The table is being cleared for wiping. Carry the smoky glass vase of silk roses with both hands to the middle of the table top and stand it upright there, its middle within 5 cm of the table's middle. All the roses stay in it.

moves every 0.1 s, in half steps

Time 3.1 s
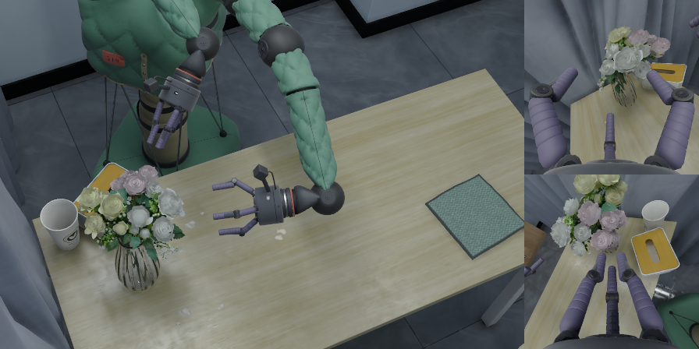C557 R461842499459554427410488542020e430772601 L494842453401514490488485598102e527800537

R523498483473522504500 L463500471
R516498491480516503500 L474498481
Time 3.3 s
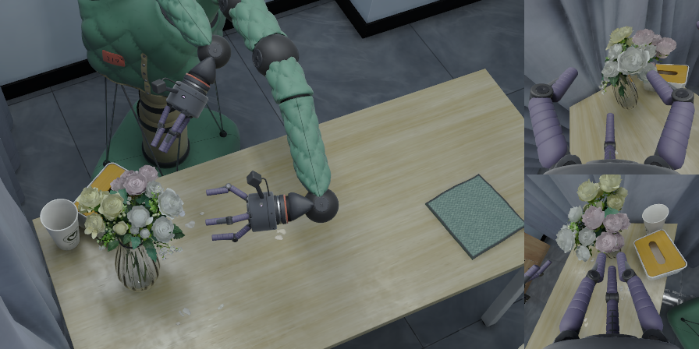C557 R463842497453548426414490549020e435776599 L491843450401514492490484598102e524804534

R509496496488510501500 L484496492500502500500
hold
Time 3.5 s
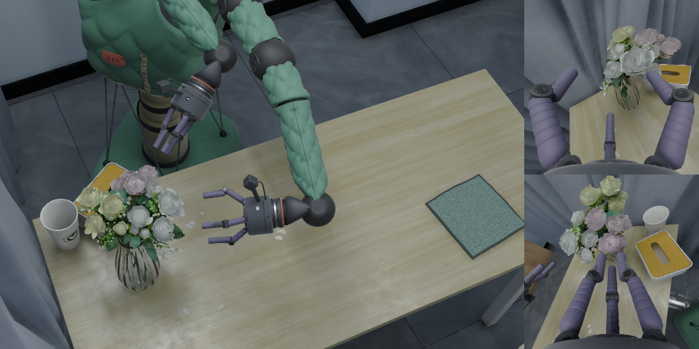C557 R464842496450545426415492553020e437779598 L489843449401514492490484598102e523807534

L495494502
R499496502
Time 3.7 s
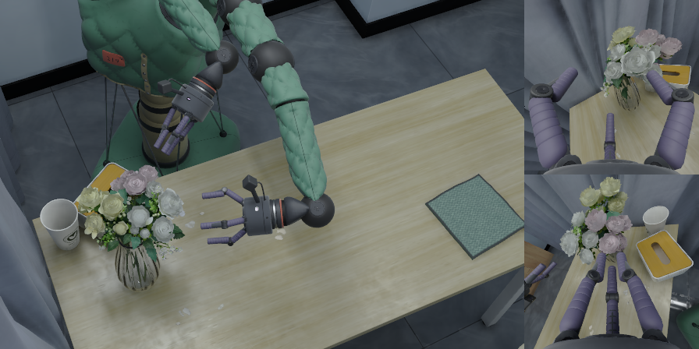C557 R464842496449544426416492554020e438779597 L489843449401514493491484598102e523807533

R499496502498500499500
hold
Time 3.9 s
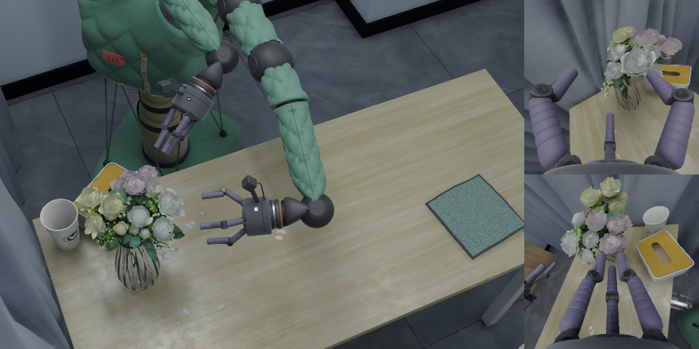C557 R464842496449544426416493554020e438779597 L489843449401514493491484598102e523808533

hold
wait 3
R498494504 L496494507
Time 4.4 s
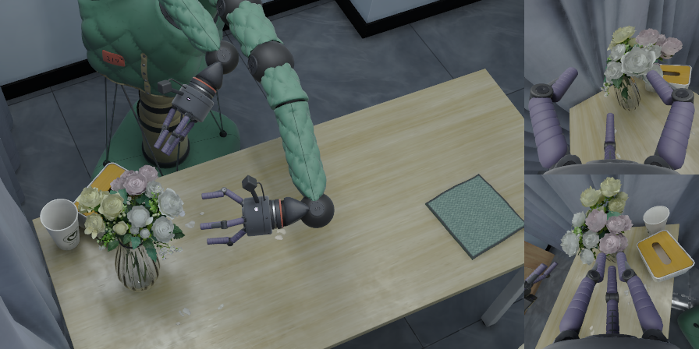C557 R464842496449544426416493554020e438780597 L489843448401514493491484598102e523808533

R497492505 L497492510
hold
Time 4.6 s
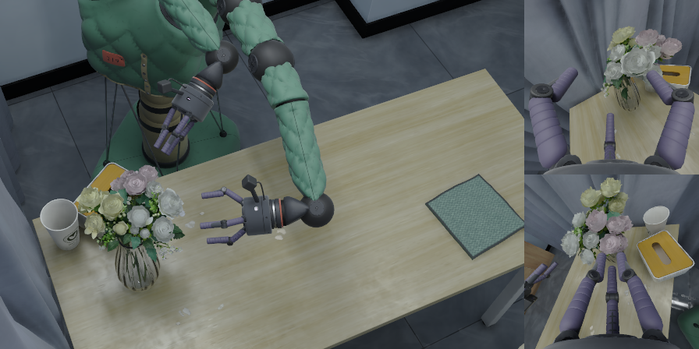C557 R464841496449544426416493554020e438779598 L489842449401514493490484598102e523807533

hold
hold
